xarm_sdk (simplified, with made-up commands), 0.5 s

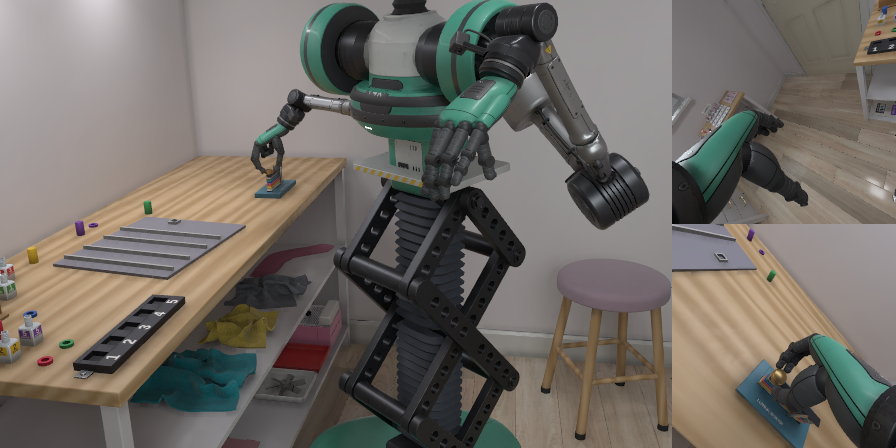R -92 -729 85, -1 -1 -100, 80 -61 0, 25, tips 15 27 124, 24 67 125, 7 68 125, -10 41 57, -22 41 51. L 321 404 333, 0 0 -100, -100 0 0, 96, tips 15 12 123, 21 -106 124, 4 -106 125, -13 -107 122, -28 -104 102. Base. Camera 1012 1027 576, -58 -75 -31, -79 62 -4
right.set_servo_cartesian([-92.4, -729.5, 84.8, -179.9, 0.5, 52.7])
right.set_gripper_position(225)
right.move_thumb(14.5, 26.9, 124.0)
right.move_index(23.8, 66.7, 125.0)
right.move_middle(6.8, 68.1, 125.1)
right.move_ring(-9.6, 41.1, 56.6)
right.move_little(-22.0, 41.4, 51.2)
left.set_servo_cartesian([321.4, 404.2, 332.8, 179.9, -0.2, -90.1])
left.set_gripper_position(850)
left.move_thumb(15.0, 12.0, 123.1)
left.move_index(21.1, -105.7, 124.2)
left.move_middle(4.0, -106.2, 125.3)
left.move_ring(-12.6, -106.9, 121.5)
left.move_little(-28.2, -104.4, 102.2)
base.move(0.0, 0.0, 0.0)

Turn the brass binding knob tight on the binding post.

right.set_servo_cartesian([-91.5, -731.4, 85.4, -179.9, 0.5, 97.2])
right.set_gripper_position(156)
right.move_thumb(15.7, 33.0, 123.1)
right.move_index(23.8, 63.2, 125.0)
right.move_middle(5.8, 63.8, 124.7)
right.move_ring(-9.6, 40.5, 65.0)
right.move_little(-21.0, 39.3, 58.6)
left.set_servo_cartesian([321.6, 404.1, 332.9, 179.9, -0.1, -90.1])
base.move(0.2, 0.0, 0.0)
